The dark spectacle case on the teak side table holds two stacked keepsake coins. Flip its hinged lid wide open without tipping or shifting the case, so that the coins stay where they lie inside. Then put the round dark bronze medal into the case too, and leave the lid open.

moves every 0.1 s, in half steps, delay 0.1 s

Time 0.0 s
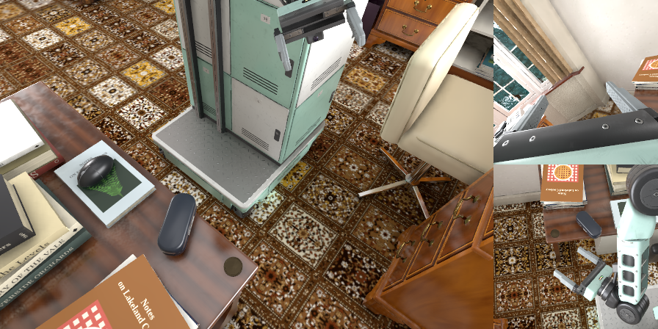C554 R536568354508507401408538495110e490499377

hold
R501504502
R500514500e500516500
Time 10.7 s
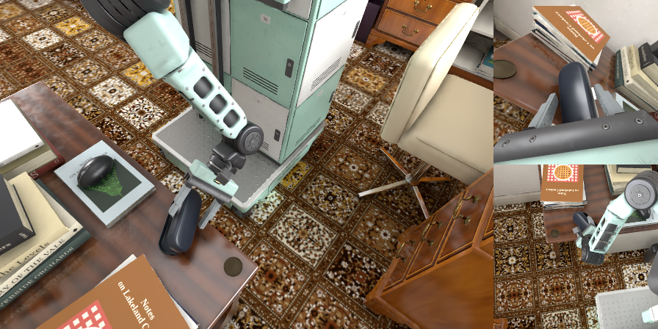C554 R473654319445553435425435511069e459551365

R508498501504500523500
R507498499504500523500
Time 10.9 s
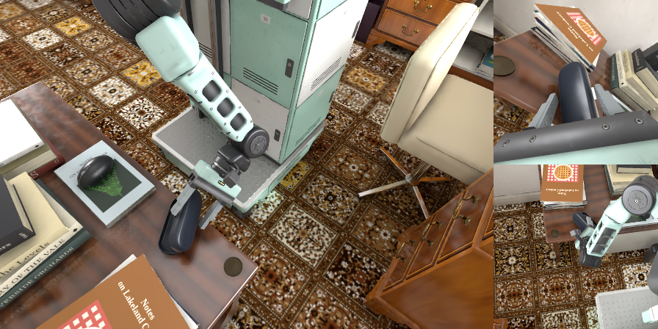C554 R474654319440548436431428510069e464554366

R507498499502500524500
R508498501504500523500
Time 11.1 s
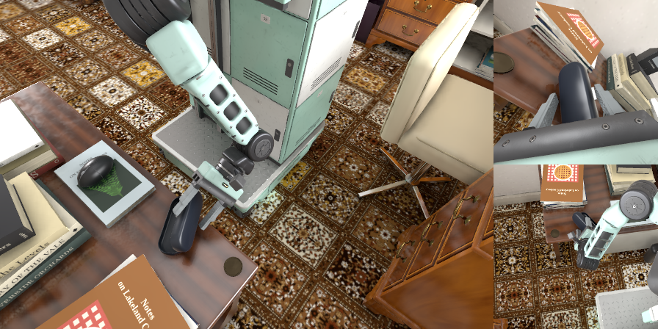C554 R474654319436544436438422509069e468556367

R508498501504500523500
R508498501504500523500
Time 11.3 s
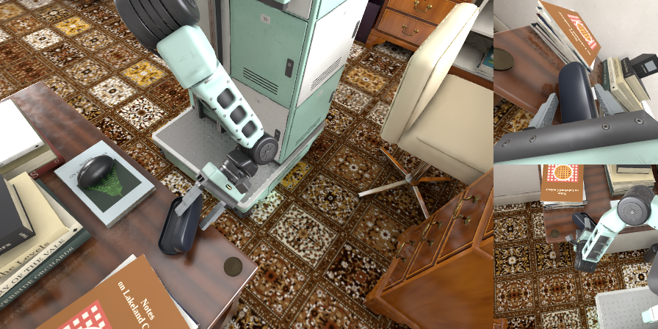C554 R475654319434541437442419508069e469557367

R508500501502500524500
R507500499502500524500
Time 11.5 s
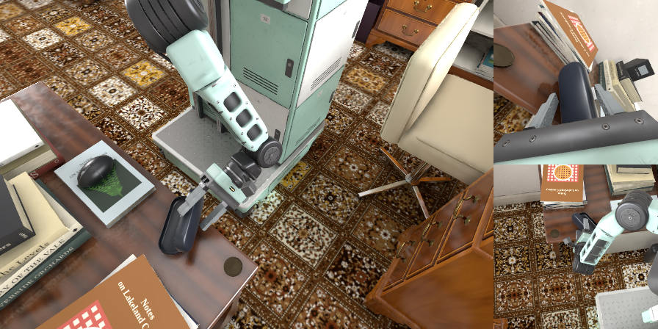C554 R476654319430534437451413507069e474561369

R508502501504500523500
R507500499502500522500
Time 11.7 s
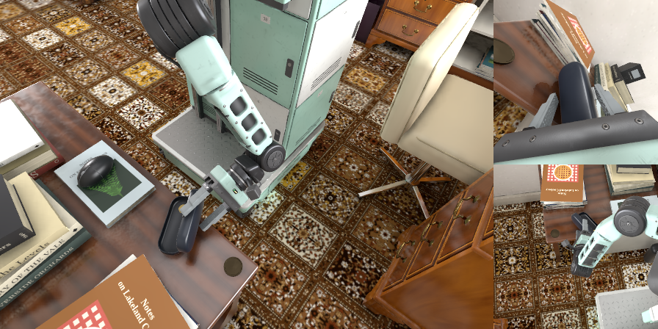C554 R477654319427529438458409506069e477564371

R508500501502500522500
R507500499502500524500
